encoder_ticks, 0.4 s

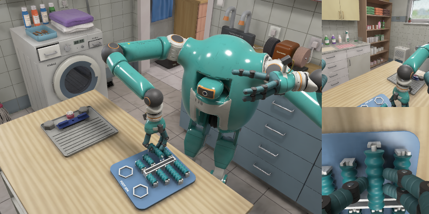R joints 99 56 -86 108 -88 71 99, 452 -107 67, 4 8 -100, -90 44 0, 18, tips 0 -18 145, 12 17 146, -12 17 147. L joints 47 66 14 120 110 -54 79, 444 175 453, 46 -88 -7, -89 -46 -3, 126, tips 0 75 145, 12 -74 147, -12 -74 147. Torso joints 463. Base. Camera 1205 297 855, -73 -38 -56, -47 88 3
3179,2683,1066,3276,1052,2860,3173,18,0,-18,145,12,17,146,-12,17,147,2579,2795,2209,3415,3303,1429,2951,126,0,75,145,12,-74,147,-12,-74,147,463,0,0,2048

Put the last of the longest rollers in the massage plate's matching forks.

3173,2670,1056,3268,1042,2865,3178,3,0,-3,139,12,7,142,-12,4,142,2579,2795,2208,3415,3303,1429,2951,126,0,75,145,12,-74,147,-12,-74,147,463,0,0,2048
